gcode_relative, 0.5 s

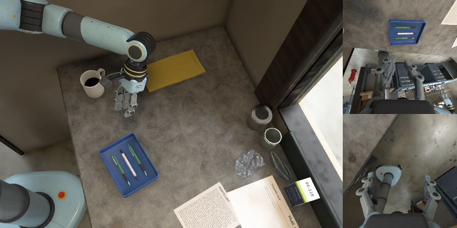R 515 -241 300, 0 0 -100, 0 -100 0, 104. L 383 429 259, -5 -48 -88, 86 -46 20, 24. Camera 669 119 1131, -16 38 -91, 90 44 3

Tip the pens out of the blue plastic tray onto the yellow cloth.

T1 G91 G1 X0.4 Y0.0 Z-1.4
T2 G91 G1 X-0.3 Y-0.1 Z-2.7 A-0.1 B0.5 C1.1 S24.1
